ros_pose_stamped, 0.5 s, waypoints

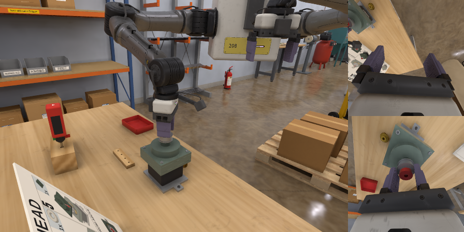R 525 -349 179, 0 0 -100, 98 -20 0, 38. L 490 -69 393, 0 0 -100, 0 100 0, 94. Base. Camera 1073 -327 467, -91 0 -41, -1 100 2
right_pose: {position: {x: 0.5247, y: -0.3491, z: 0.1787}, orientation: {x: 0.774, y: 0.633, z: -0.002, w: 0.001}}
right_gripper: {position: 0.0377}
left_pose: {position: {x: 0.4901, y: -0.0686, z: 0.3927}, orientation: {x: 0.000, y: -1.000, z: 0.000, w: 0.000}}
left_gripper: {position: 0.0940}
base: {forward: 0.0000, left: 0.0000, turn_left: 0.000}

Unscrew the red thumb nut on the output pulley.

right_pose: {position: {x: 0.5251, y: -0.3492, z: 0.1789}, orientation: {x: 0.774, y: 0.633, z: -0.002, w: 0.002}}
right_gripper: {position: 0.0000}
left_pose: {position: {x: 0.4901, y: -0.0685, z: 0.3936}, orientation: {x: 0.000, y: -1.000, z: 0.000, w: 0.000}}
base: {forward: 0.0001, left: 0.0001, turn_left: 0.000}
